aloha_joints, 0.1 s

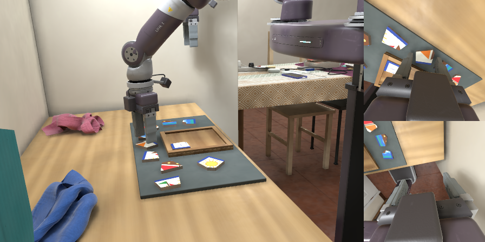R joints 43 15 23 105 0 37 -43, 322 -434 258, 0 0 -100, 0 -100 0, 94. L joints -28 79 8 45 0 47 51, 535 -69 44, 0 0 -100, 39 -92 0, 59. Torso joints 778. Base. Camera 575 809 345, -15 -94 -29, -98 18 -5
[-0.494, 1.377, 0.142, 0.794, 0.008, 0.827, 0.894, 0.63, 0.751, 0.262, 0.406, 1.831, -0.001, 0.642, -0.750, 1.00, 0.778, 0.000, 0.000, 0.000]

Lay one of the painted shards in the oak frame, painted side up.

[-0.495, 1.385, 0.140, 0.788, 0.008, 0.828, 0.894, 0.63, 0.751, 0.262, 0.406, 1.831, -0.001, 0.643, -0.750, 1.00, 0.778, 0.000, 0.000, 0.000]
